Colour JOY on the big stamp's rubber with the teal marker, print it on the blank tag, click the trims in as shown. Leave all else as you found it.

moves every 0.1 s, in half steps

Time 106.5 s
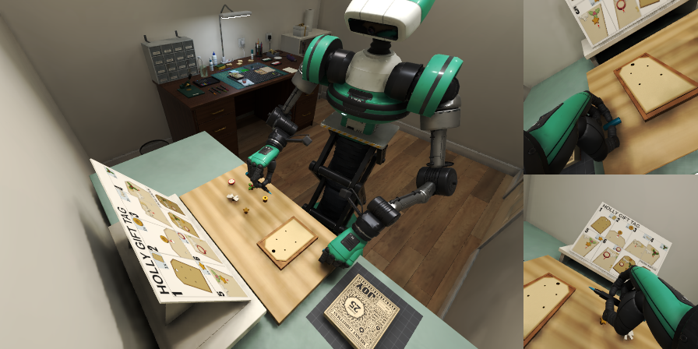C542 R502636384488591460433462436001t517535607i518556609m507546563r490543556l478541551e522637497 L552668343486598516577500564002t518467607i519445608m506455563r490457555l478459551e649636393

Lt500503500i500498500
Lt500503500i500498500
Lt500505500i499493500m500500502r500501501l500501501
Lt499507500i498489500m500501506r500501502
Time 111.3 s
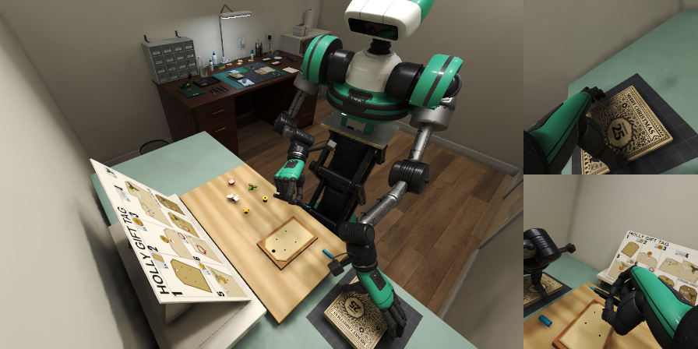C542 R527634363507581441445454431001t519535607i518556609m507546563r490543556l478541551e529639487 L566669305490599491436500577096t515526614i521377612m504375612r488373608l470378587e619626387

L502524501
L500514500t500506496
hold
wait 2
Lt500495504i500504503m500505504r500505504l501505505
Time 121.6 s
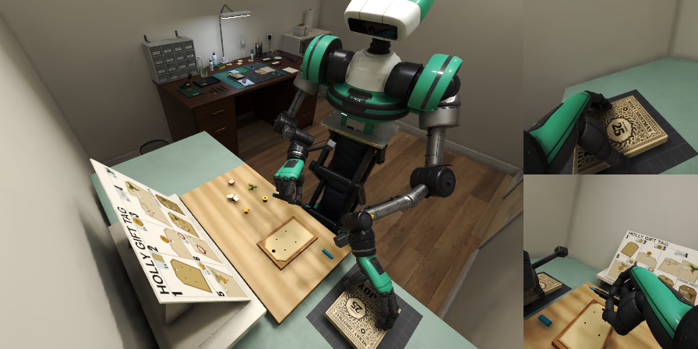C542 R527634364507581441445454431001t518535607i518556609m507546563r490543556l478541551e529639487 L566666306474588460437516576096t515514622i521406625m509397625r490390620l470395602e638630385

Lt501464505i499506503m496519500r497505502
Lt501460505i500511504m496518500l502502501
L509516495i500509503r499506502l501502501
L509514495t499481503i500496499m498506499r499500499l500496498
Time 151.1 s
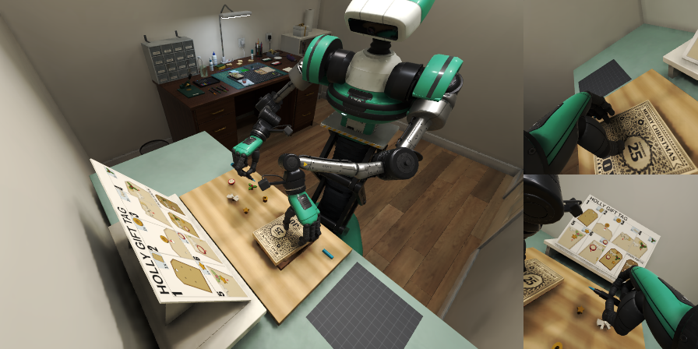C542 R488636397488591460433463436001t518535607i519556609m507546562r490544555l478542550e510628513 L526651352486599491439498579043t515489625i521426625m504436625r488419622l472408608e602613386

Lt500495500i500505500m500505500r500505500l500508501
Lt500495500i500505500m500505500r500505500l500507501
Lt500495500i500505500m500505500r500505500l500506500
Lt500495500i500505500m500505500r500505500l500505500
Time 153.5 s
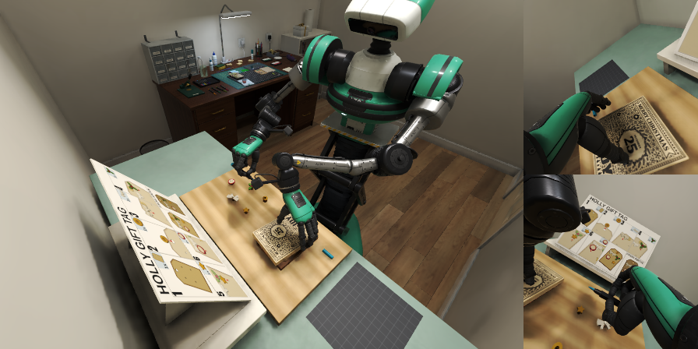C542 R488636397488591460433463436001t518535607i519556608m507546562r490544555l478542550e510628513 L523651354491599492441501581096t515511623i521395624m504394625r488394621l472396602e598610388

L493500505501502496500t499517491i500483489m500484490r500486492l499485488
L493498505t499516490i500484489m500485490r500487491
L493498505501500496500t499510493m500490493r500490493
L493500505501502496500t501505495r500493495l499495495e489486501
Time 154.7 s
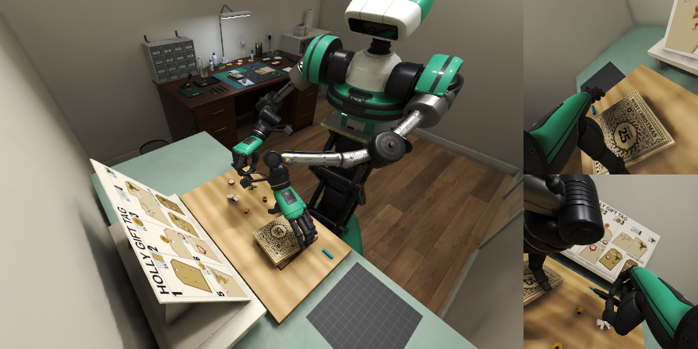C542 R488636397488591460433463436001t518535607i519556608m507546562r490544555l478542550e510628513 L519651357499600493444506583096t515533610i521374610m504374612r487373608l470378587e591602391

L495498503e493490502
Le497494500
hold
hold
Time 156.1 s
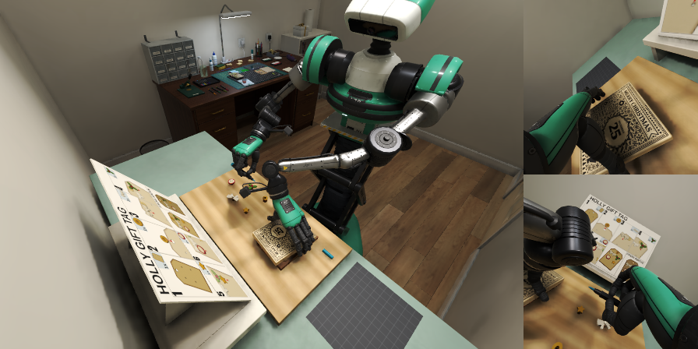C542 R488636397488591460433463436001t518535607i519556608m507546562r490544555l478542550e510628513 L519661357501600493445506583096t515533609i521374610m504374612r487373608l470378587e589600391

hold
L502504501
L502504501498500499500t500499501
hold
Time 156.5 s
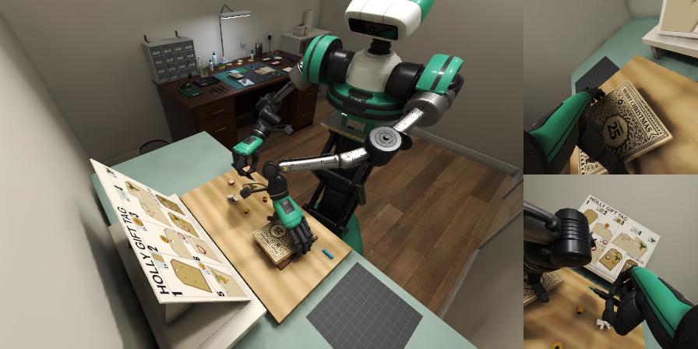C542 R488636397488591460433463436001t518535607i519556608m507546562r490544555l478542550e510628513 L519661357500600494445505583096t515534609i521374610m504374612r487373608l470378587e589600391

hold
Li500504503m500504503r500503503l501504504
Li500505504m500505504r500505504l501505505
Rt502516491i503486490 Li500505504m500505504r500506504l501505505
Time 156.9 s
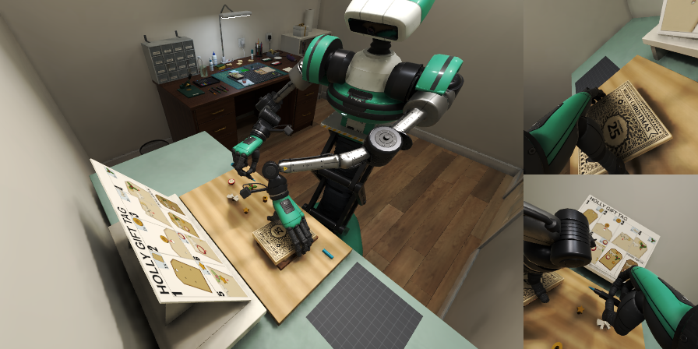C542 R488636397488591460433463436001t518535607i519556608m507546562r490544555l478542550e510628513 L519661357500600494445505583096t515534609i521377613m504377614r487376611l472383592e589600391

Li500505504m500505504r500506504l500506505
Li500505504m500505504r500505504l500505504
Li500501501m500505504r500504503l500505504
L501502498m500506504r500505503l499506504
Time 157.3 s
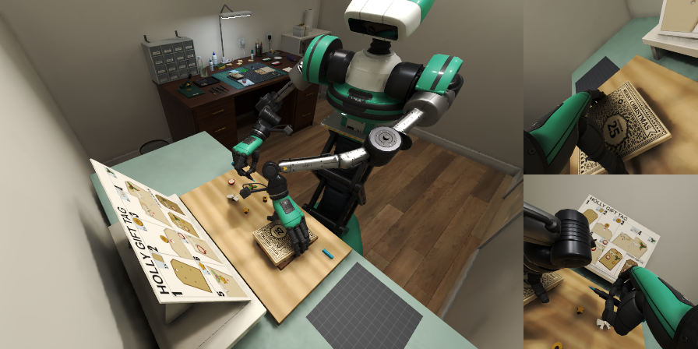C542 R488636397488591460433463436001t518535607i519556608m507546562r490544555l478542550e510628513 L519661357500600493445506583096t515534609i521380616m504383619r488382615l473391599e589600391

Li500500499m500506503r500505503l499507505
Lt500495504i500506503m500502500r500501500l500500499
Lt500493505i500506503r500501500l500498498
Li500506503m500502500r500502501l500498499
Lt499494503i500506503m500504501r500501500l499499500
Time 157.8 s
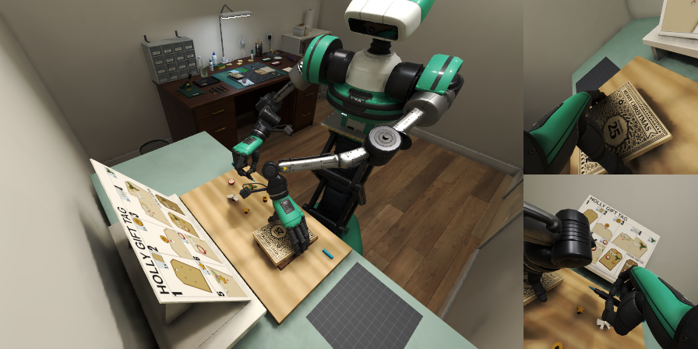C542 R488636397488591460433463436001t518535607i519556608m507546562r490544555l478542550e510628513 L519661357501600493445506583096t516528614i521383617m504385620r487384616l472393601e589600392

Lt499495503i500508504m500506502r500501501l499501501
Lt499495503i500509505m500507503r500502501l500502502
hold
Li500510504m500506502r500503501
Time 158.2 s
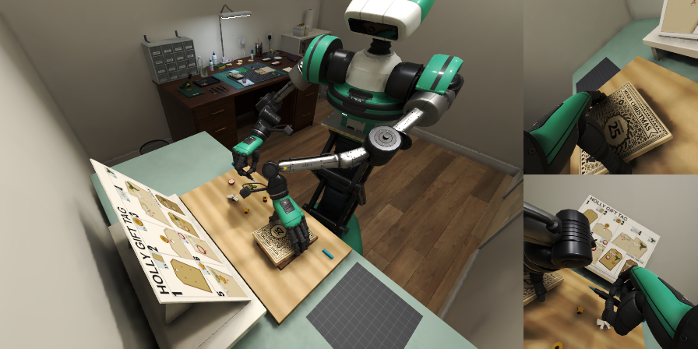C542 R488636397488591460433463436001t518535607i519556608m507546562r490544555l478542550e510628513 L519661357501600493445507583096t516523617i521383618m504386622r487385617l472394601e589600392

Lt499498501i500511504m500506501r500503501
hold
Lt499496501i500512504m500507501r500503501
hold
Lt499495502i499513505m500508502r500503501l500502501
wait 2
L500506500t499493503i500515506m500509502r500504502
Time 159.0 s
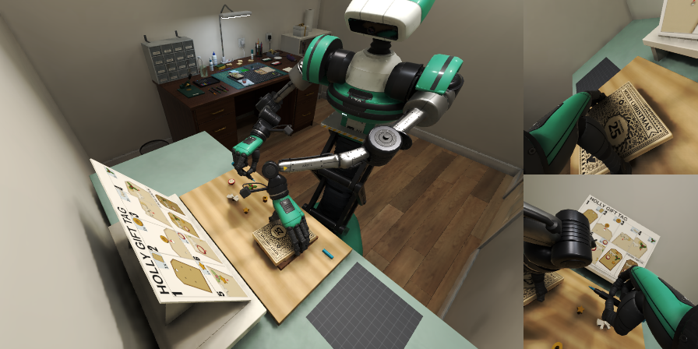C542 R488636397488591460433463436001t518535607i519556608m507546562r490544555l478542550e510628513 L519661357501600493445507583096t516522617i521384618m504386622r487386617l472395602e589600392

L500512500
L500518500
L500524500t499490504i499517506m500510502r500505502
L501528498t500482506i500515506m500509502r500503501l500499500
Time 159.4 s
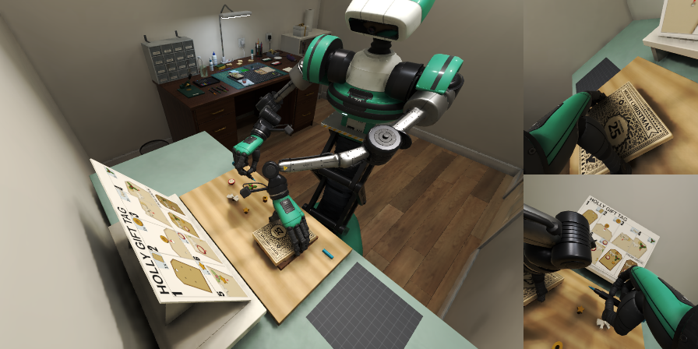C542 R489635397488591460433462436001t518535607i519556608m507546562r490544555l478542550e510628513 L519661356500600492445507583096t515523617i521384618m504387622r487386617l472395601e588600392

L501532498
L501534498
L501534498
L501536498
hold
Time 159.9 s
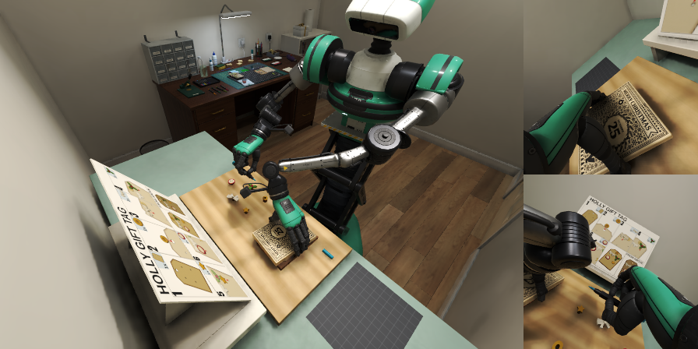C542 R489635398488591459433462436001t518535607i519556608m507546562r490544555l478542550e510628513 L519661357500600492445506583096t515522617i521383618m504386622r487385617l472393600e588600393

hold
L501538498
hold
hold
L503536497
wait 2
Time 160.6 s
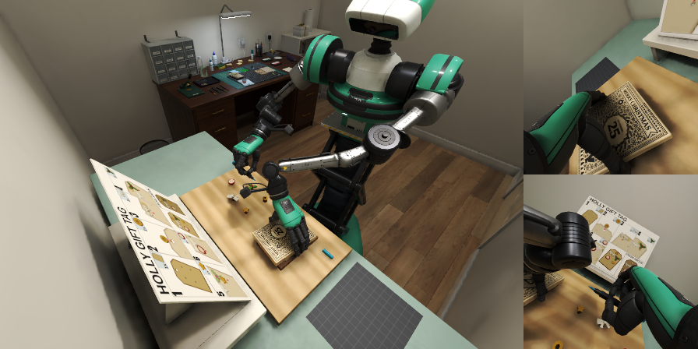C542 R489635398488591459433462436001t518535607i519556608m507546562r490544555l478542550e510628513 L519661357500600492445506583096t515522617i521383618m504386622r487385617l472393600e588600393

L501524498
L501510498e503494493
L500492497e504482485
L504474495e506476479
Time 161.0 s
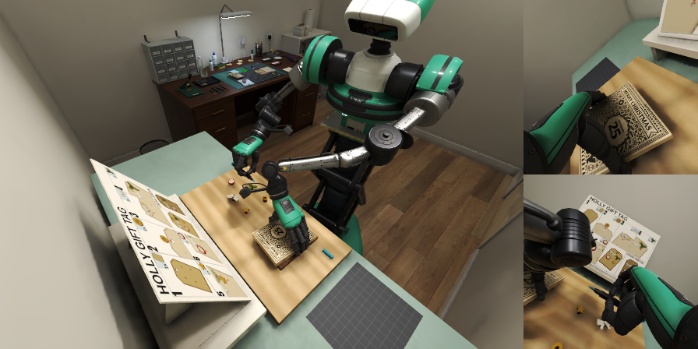C542 R488636397488591460433463436001t518535607i519556608m507546562r490544555l478542550e510628513 L519660356501600493445506583096t516522618i521384619m504387622r487386617l472394601e589598391

L519462479e523478465
L538462462500498500500e539484452
L556476443500496500500i499513504
L568490431500496500500
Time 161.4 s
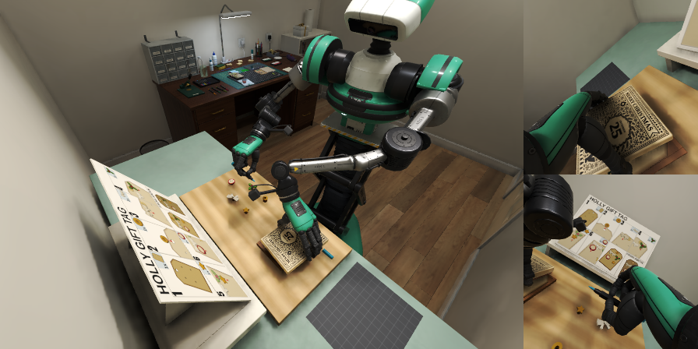C542 R488636397488591460433463436001t518535607i519556608m507546562r490544555l478542550e510628513 L526655349501600493444507582096t517522618i521385619m503387622r487386617l472394601e596595382

L571498424500496500500
L570500425500496500500t497483505r501503501
L572500427500494500500e557494464
L572498427500494500500e555492467
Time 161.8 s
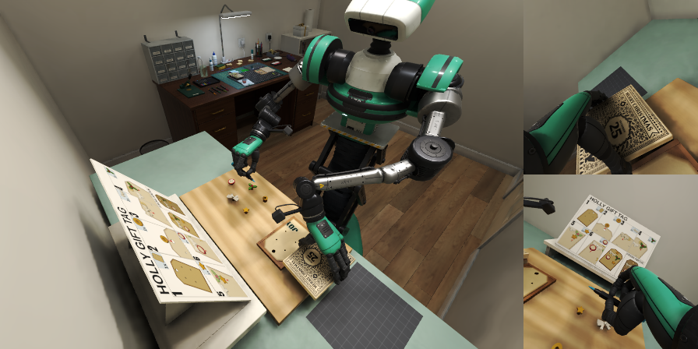C542 R488636397488591460433463436001t518535607i519556608m507546562r490544555l478542550e510628513 L541655332501600493441506580096t516521618i521385619m503386622r487385617l472394601e609596372

L572500427500496500500e554494471
Rt501516490i503486491 L572504427500496500500e550496476
L570502425500496500500e546494481
L568504429500496500500e540496486
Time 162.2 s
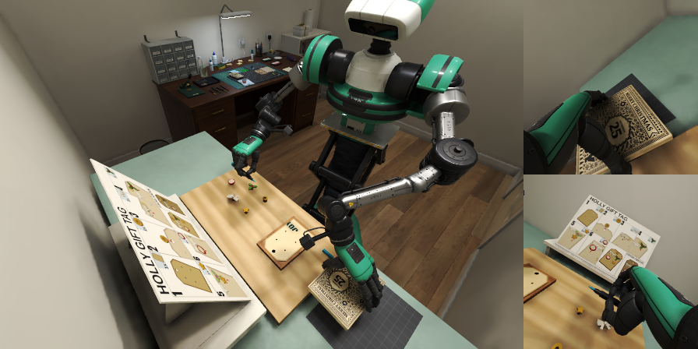C542 R488636397488591460433463436001t518535607i519556608m507546562r490544555l478542550e510628513 L558656314501600494438506578096t516521618i521385619m503386622r487385617l472394601e620594367

L560516438498496499500t496483505m502510501e532506492
L550532450498496499500e518516499
L530546473
L512548489
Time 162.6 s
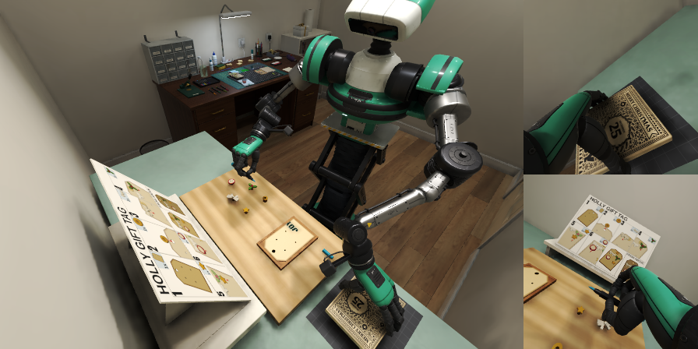C542 R488636397488591460433463436001t518535607i519556608m507546562r490544555l478542550e510628513 L566664305502600494437506577096t514521618i521385619m504386622r488385617l472394601e624597366

L503544500
L500534503
L502518501t499484505r500504502
hold
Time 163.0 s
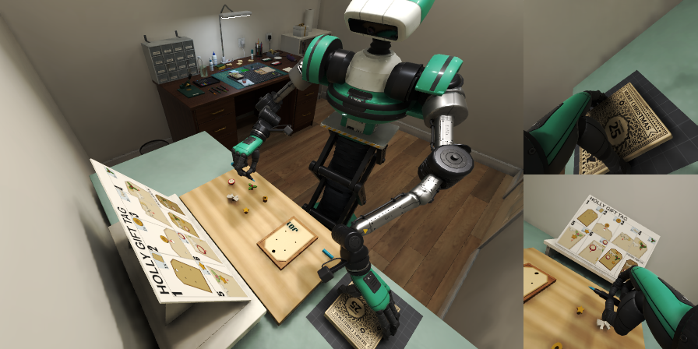C542 R488636397488591460433463436001t518535607i519556609m507546562r490544555l478542550e510628513 L566670305502600493437507577096t515521618i521384619m505386622r488385617l472394601e622600368

hold
hold
L500504500i500513505m500510502r500505502
L500508500
L500512500
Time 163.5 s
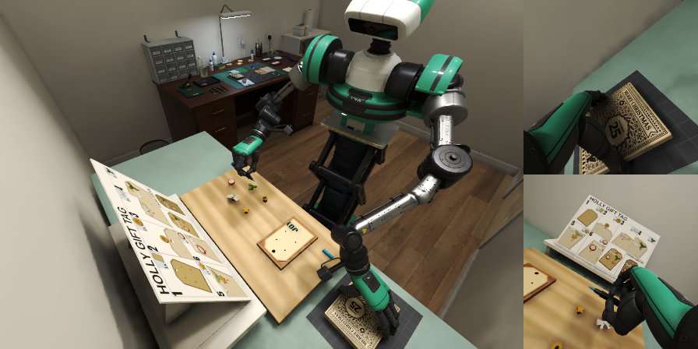C542 R488636397488591460433463436001t518535607i519556609m507546562r490544555l478542550e510628513 L566670305503600492437508577096t515521618i521384618m505386621r488385617l472394601e622600368

L500496500502500501500
hold
L501498498
hold
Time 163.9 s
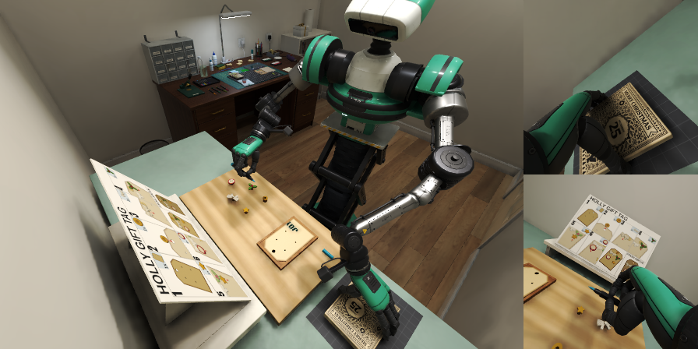C542 R488636397488591460433463436001t518535607i519556609m507546562r490544555l478542550e510628513 L566670305502600492437508577096t515521618i521384619m505386622r487385618l472394601e622600368

hold
hold
L500500500502500501500t499489505i500508503m500506502r500503501
Lt500498501i500501501m500501501r500501500
Lt500500499i500499499m500499499r500499499l500499499
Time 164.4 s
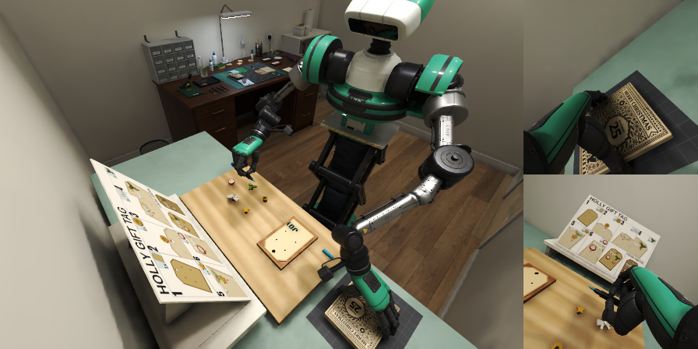C542 R488636397488591460433463436001t518535607i519556609m507546562r490544555l478542550e510628513 L566670305502600492437507577096t515523618i521383618m504385622r487385617l472394601e623600368

Lt500500499i500499499m500499498r500498499l500498499
Lt497501499i500499499m500498498r500498499l500497498
Lt498502498i500498498m500498498r500497498l500497498
Lt498506496i500494495m500493494r500494495l500493494
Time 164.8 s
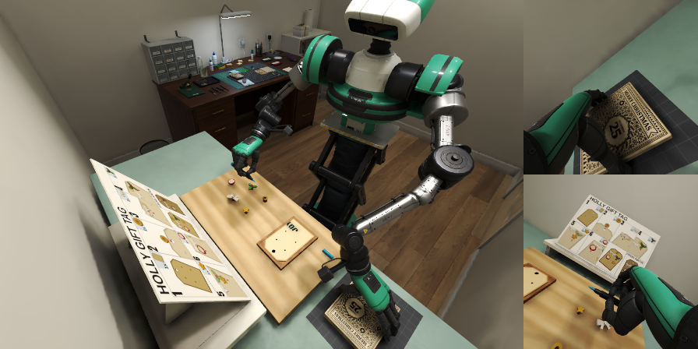C542 R488636397488591460433463436001t518535607i519556609m507546562r490544555l478542550e510628513 L566670305502600493437507577096t514524616i521381617m504383619r487382616l472391599e623600368

Lt498506496i500496497m500495496l500491492
Lt501503498i500498499l499492493
Lt502499500i500501501
L500494500
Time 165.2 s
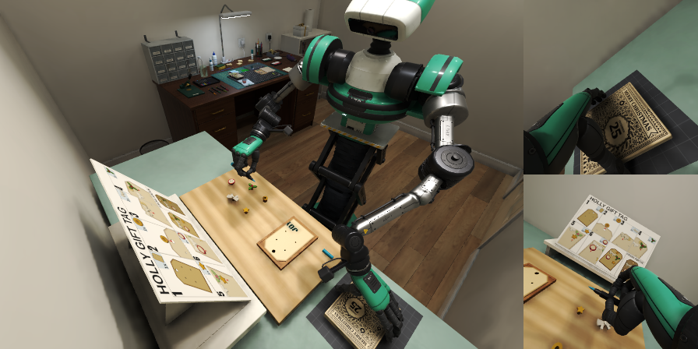C542 R488636397488591460433463436001t518535607i519556609m507546562r490544555l478542550e510628513 L566670305502600493437507577096t514529613i521378614m504378615r487377611l471382591e623600368

L500480500i500501500
L500462500
L503444500
L503438500
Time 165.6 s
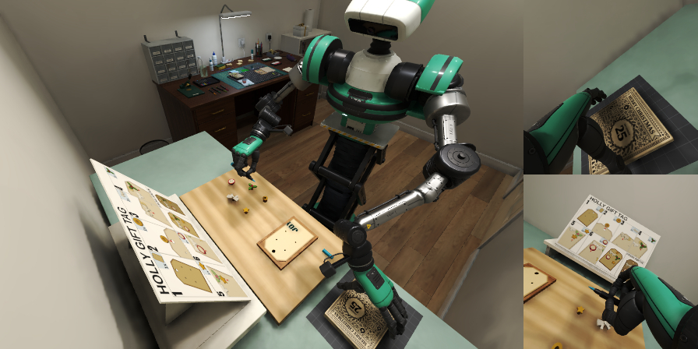C542 R488636397488591460433463436001t518535607i519556609m507546562r490544555l478542550e510628513 L566665305502600493437507577096t515528613i521379614m504378615r487377611l471381591e625598366

L500448500
L499468502
L500484500
hold
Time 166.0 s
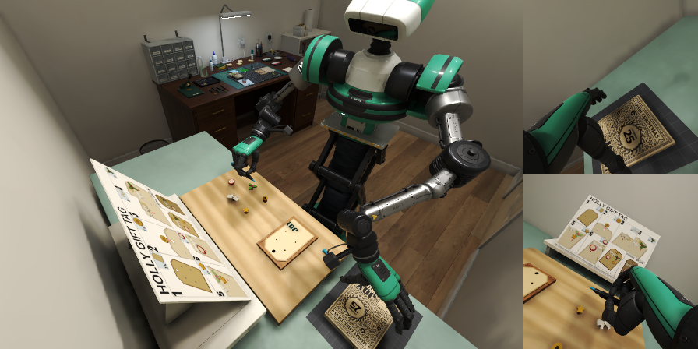C542 R488636397488591460433463436001t518535607i519556609m507546562r490544555l478542550e510628513 L567655305502600493437507577096t515528613i521379614m504378615r487377611l471381591e627595365

hold
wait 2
Lt500500501
Lt500497503i499503503m499514503r500505502
Rt501515491i503485489 L500500500t501493506i496509507m500548498r500531506l501515510
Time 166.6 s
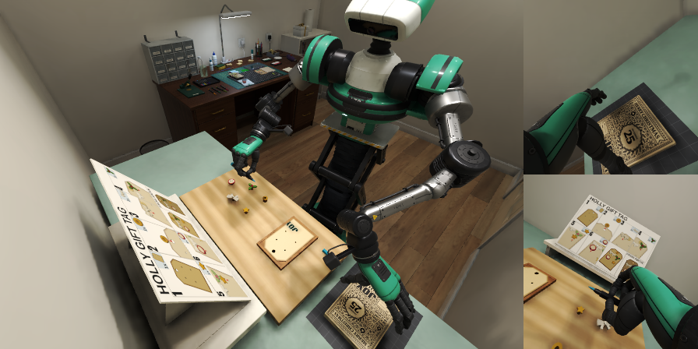C542 R488636397488591460433463436001t518535607i519556609m507546562r490544555l478542550e510628513 L567655305502600493437507577096t515526615i520380616m504388618r487381613l471382591e627595365

Lt502489507i495513508m501566479r501571487l504551514
Lt502488506i496513506m502557460r502570462l507574489
Lt499491504m500529467r503544454l506559460
Li498503501m501510481r501512470l504526458
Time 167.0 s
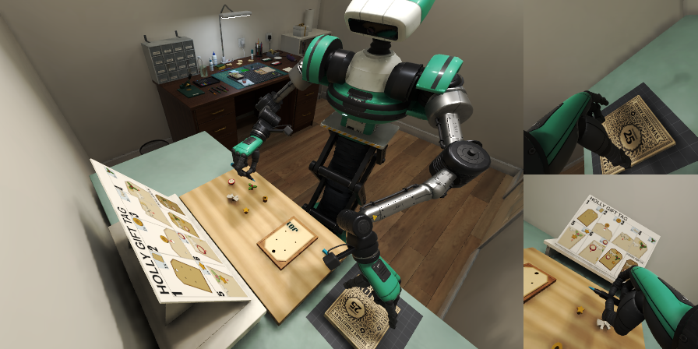C542 R488636397488591460433463436001t518535607i519556609m507546562r490544555l478542550e510628513 L567655305502600493437507577074t516514623i516394623m505455580r490459575l479461573e627595365

Lm501503492r501502487l501504480
hold
Ll500500498
L499496504502502501500t500496501i500511502m500500499r500500498l500499497
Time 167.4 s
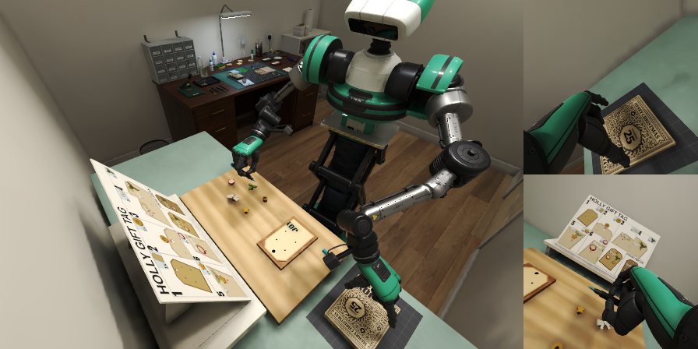C542 R488636397488591460433463436001t518535607i519556609m507546562r490544555l478542550e510628513 L567655305502600493437506577071t515512623i515395624m506457575r490459567l479462562e627595365

L497488510500512503500t500490501i500517500
L494476521502526504500t500489501i500516495
L488464534502542504500t500489500i500513488e560480486
L483456543502552507500t500490495i501512485
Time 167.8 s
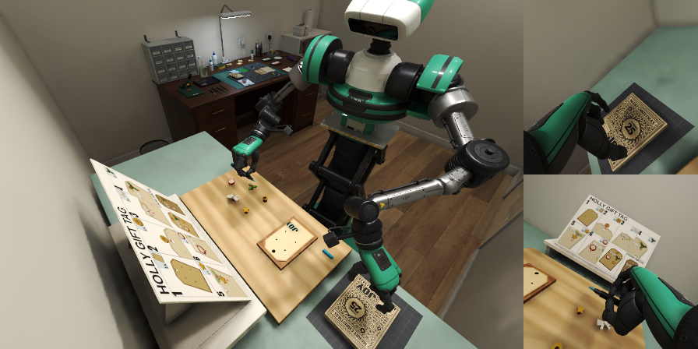C542 R488636397488591460433463436001t518535607i519556609m507546562r490544555l478542550e510628513 L565651309498600494452504587049t515500624i515416619m506456574r490459566l479461560e635593363

L481462549504558508500t499488488i501511489
L480472551504562508500t500488484i501509495
L479486552504562508500t501490487i501502499
L480498551504562508500t501489493i500503500
